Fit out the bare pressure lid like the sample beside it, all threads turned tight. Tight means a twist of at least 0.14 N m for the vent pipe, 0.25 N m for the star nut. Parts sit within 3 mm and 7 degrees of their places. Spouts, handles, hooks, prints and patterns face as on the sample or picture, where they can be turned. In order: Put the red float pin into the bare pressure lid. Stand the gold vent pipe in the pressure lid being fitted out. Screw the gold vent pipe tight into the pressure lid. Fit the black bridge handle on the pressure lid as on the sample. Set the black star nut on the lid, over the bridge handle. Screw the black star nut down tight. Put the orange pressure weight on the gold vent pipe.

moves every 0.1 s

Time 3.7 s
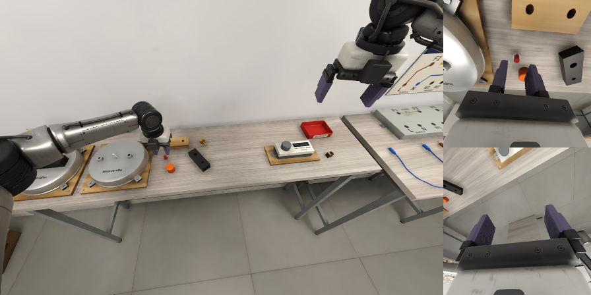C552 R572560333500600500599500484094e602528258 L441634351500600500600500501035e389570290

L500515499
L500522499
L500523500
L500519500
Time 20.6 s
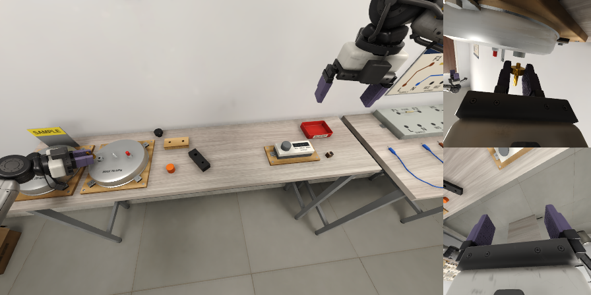C552 R572561333500600500599500484094e602528258 L379629341570542557437500577024e358616233

L512506510
L505506504
L501506501
L499505500
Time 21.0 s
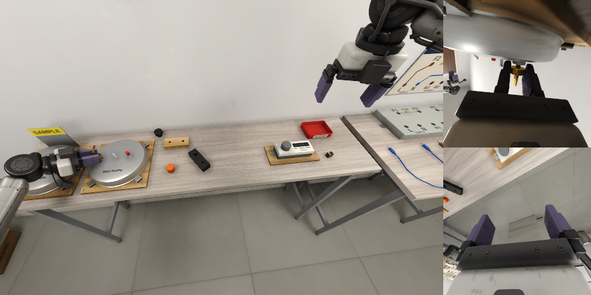C552 R572561333500600500599500484094e602528258 L381631343570542558437500577024e360618235

L500505500
hold
hold
hold
L500500500
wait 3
L500500500500500500512
hold
hold
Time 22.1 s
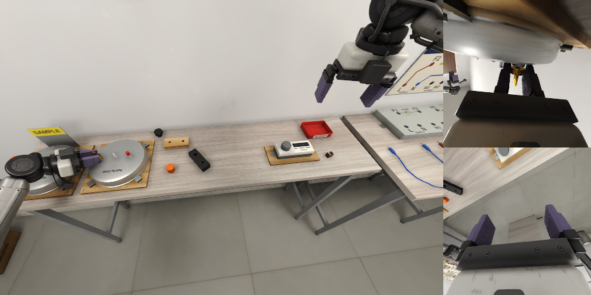C552 R572561333500600500599500484094e602528258 L381632343571542557437500577024e360618235

hold
hold
hold
L500500500499500502500
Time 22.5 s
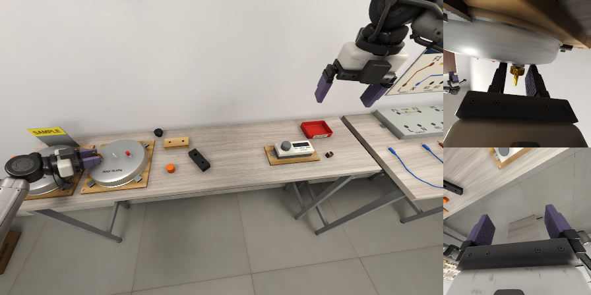C552 R572561333500600500599500484094e602528258 L381632343570542557437500577036e360618235

L501502500495499507500
L501502501489499514500
L500502501481498522500
L499501500476498528500e491462522
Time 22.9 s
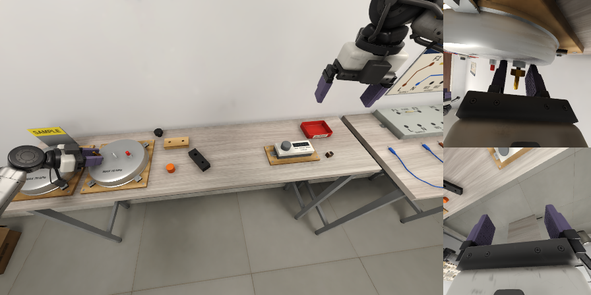C552 R572561333500600500599500484094e602528258 L381633343557567548435500576036e356609238

L498501499473497531500
L499502499472497531500
L498501499472497531500
L499500499474497529500
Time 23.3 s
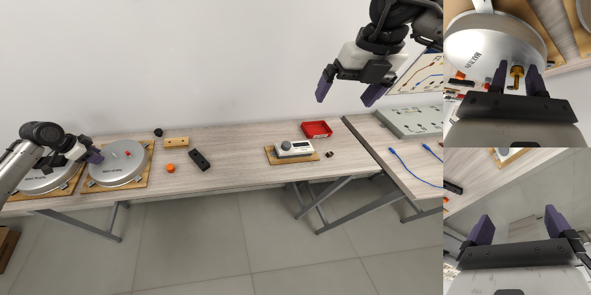C552 R572560333500600500599500484094e602528258 L380633342519597517432500573036e359601252

L499499500480498523500
L500500500486499515493
L500501499493499507500
hold
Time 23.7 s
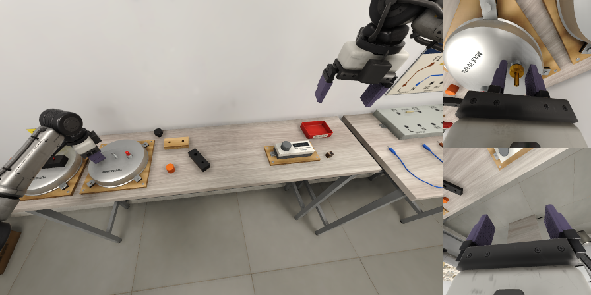C552 R572560333500600500599500484094e602528258 L380633342500600501430500572036e365601263

hold
hold
L501500500499501500493
hold
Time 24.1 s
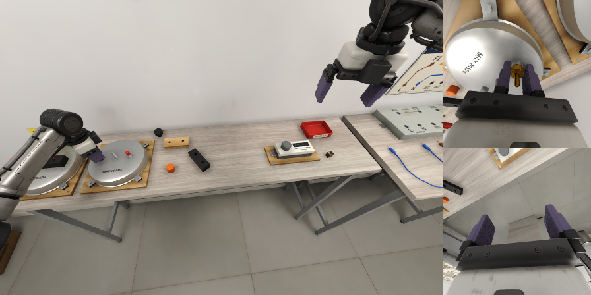C552 R572560333500600500599500484094e602528258 L380633342500600500431500572024e366601263

L500500500500500500493
hold
L500500500500500500493
L500500500500500500504
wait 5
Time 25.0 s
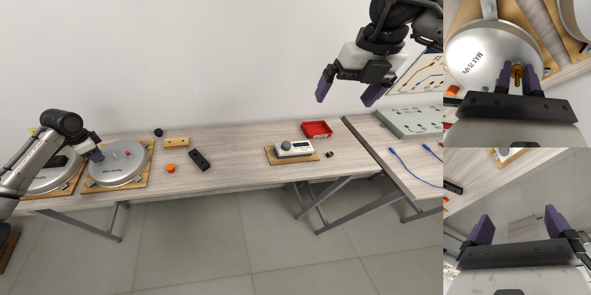C552 R572560333500600500599500484094e602528258 L380633342500600500431500572024e366601263

L500500500500513500500
L500500500500527500500
L500500500500541500500
L500500500500549500500
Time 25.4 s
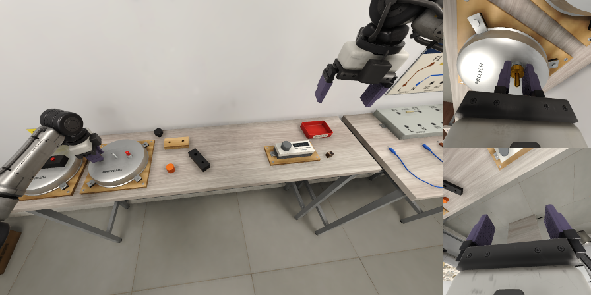C552 R572560333500600500599500484094e602528258 L380633342500600500458500591024e365600263

L500500500500554500500
L500500500500555500500
L500500500500555500500
L500500500500555500500
